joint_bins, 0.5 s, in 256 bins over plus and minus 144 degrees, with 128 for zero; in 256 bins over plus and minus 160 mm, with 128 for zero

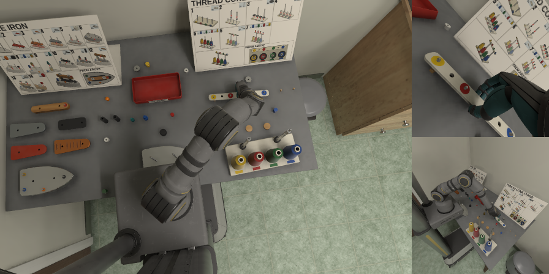R joints 48 50 -2 98 83 28 -121, 433 -311 25, 0 0 -100, 100 -5 0, 22, tips 13 21 104, 17 55 105, 3 56 105. Torso joints 595. Base. Camera 64 -116 1095, 19 -3 -98, -15 -99 0

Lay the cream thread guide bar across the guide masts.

127 126 127 129 126 129 131 22 128 128 128 128 128 128 128 128 128 128 128 128 128
